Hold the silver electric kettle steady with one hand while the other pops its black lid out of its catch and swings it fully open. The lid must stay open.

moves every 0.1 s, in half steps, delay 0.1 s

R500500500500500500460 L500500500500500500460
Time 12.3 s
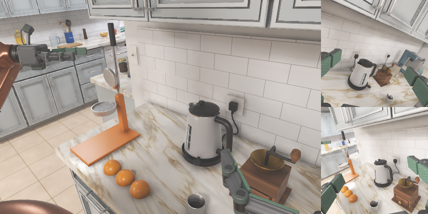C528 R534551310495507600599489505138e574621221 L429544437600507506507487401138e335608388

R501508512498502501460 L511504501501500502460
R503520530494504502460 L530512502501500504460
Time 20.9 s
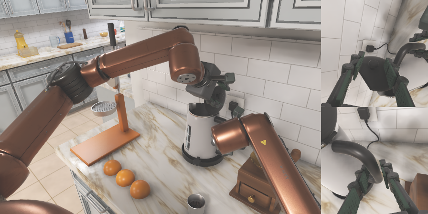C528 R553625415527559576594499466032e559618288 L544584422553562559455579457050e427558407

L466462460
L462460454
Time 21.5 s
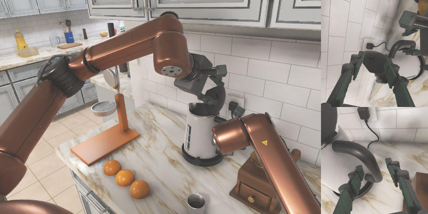C528 R552623414527559576594500466055e559618287 L535574411553561559456579457050e422553406

R473440427 L475478464
R470428419 L479484470
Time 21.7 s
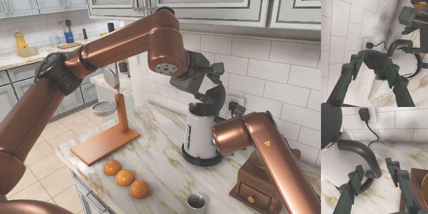C528 R550619408527559576594500467055e560619285 L532572407553561559456579457050e421551405

R472426418 L483486475
R474436431 L488490479
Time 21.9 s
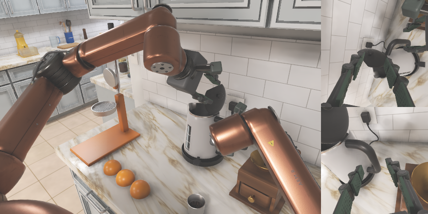C528 R548613401527559576594500467055e563617283 L530571405553562559456579457050e421550405

R481450449 L491492485
R489472470 L494496492
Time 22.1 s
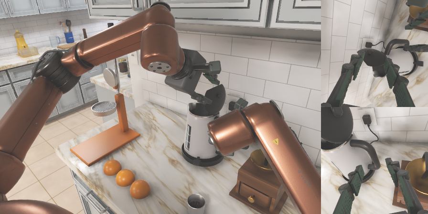C528 R545607395527559576594500467055e565614281 L529570403553562559455579457050e420549405

R496488488
hold
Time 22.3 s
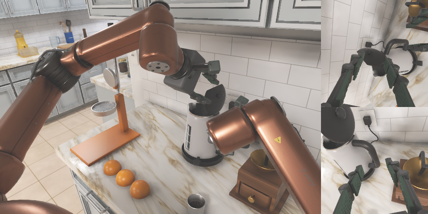C528 R544605392527559576594500466055e566613280 L529569402553562559455579457050e420548405

R500498500
hold
